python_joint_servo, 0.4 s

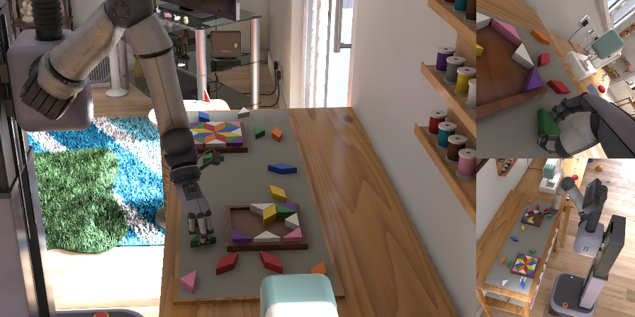R joints 142 12 -14 129 -113 -32 162, 384 -339 28, 0 0 -100, 32 -95 0, 25, tips 13 20 104, 19 59 106, 6 57 106, -8 34 54. Torso joints 716. Base. Camera 407 -1634 839, 4 90 -44, 100 -5 -1
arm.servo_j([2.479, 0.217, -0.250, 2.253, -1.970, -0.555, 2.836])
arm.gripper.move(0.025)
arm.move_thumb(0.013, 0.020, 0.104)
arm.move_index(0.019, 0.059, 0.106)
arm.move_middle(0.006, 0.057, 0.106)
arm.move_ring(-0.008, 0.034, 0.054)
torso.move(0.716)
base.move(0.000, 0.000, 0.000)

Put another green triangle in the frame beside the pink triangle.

arm.servo_j([2.584, 0.195, -0.233, 2.240, -1.827, -0.569, 2.624])
arm.gripper.move(0.010)
arm.move_thumb(0.012, 0.024, 0.104)
arm.move_index(0.019, 0.057, 0.105)
arm.move_middle(0.006, 0.054, 0.105)
arm.move_ring(-0.008, 0.034, 0.052)
